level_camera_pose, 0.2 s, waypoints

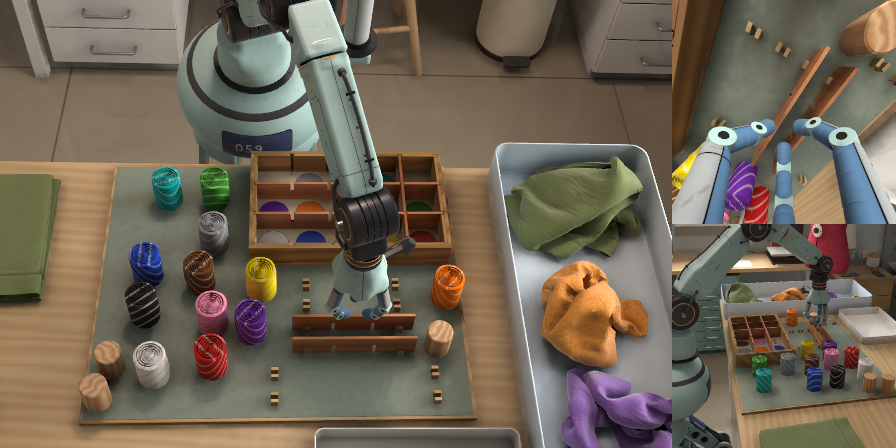R 95 1290 764, 0 100 0, 4 0 -100, 24, tips 0 -20 146, 17 10 146, -17 10 146. Base. Camera 2206, 4 81 59, 100 -5 0
R524822441500600500504500400024t500500500i500500500m500500500 B500500500

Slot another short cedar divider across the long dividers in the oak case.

hold
